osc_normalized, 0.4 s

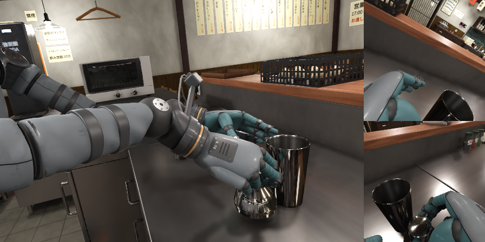R 640 -39 91, 37 50 -78, 81 -59 0, 36, tips 15 20 124, 24 72 125, 7 71 125, -10 40 61, -21 40 55. L 680 67 121, 50 -77 -41, -84 -55 0, 96, tips 15 12 123, 21 -102 125, 4 -107 125, -13 -107 121, -29 -104 102. Camera 533 -424 316, -4 96 -26, 99 0 -12

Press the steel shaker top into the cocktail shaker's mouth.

[-0.055, -0.044, 0.508, -0.001, 0.001, 0.066, 0.56, 0.000, 0.006, -0.005, 0.000, 0.000, 0.000, 0.000, 0.000, 0.000, 0.001, 0.006, -0.021, -0.005, 0.004, -0.017, -0.001, -0.002, 0.001, 0.000, 0.000, 0.000, -1.00, 0.000, 0.000, 0.000, 0.000, 0.000, 0.000, 0.000, 0.000, 0.000, 0.000, 0.000, 0.000, 0.000, 0.000, 0.000]
